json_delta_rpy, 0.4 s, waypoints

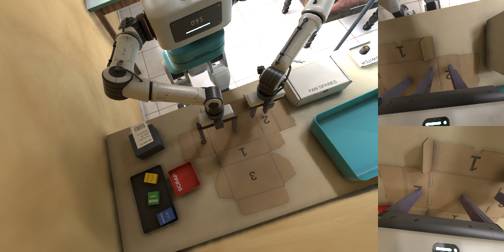R 492 -74 16, 18 -1 -98, 8 100 0, 128. L 476 121 31, 0 0 -100, 8 100 0, 48. Base. Camera 753 -166 846, -39 -2 -92, 35 92 -17

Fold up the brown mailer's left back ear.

{"right": {"position": {"x": 0.8, "y": -1.2, "z": -13.8}, "rotation": {"roll": 0.1, "pitch": 0.2, "yaw": 0.0}}, "left": {"position": {"x": 71.6, "y": 66.5, "z": -2.8}, "rotation": {"roll": 0.0, "pitch": -0.1, "yaw": 0.0}}, "base": {"forward": -0.1, "left": 0.0, "turn_left": 0.0}}
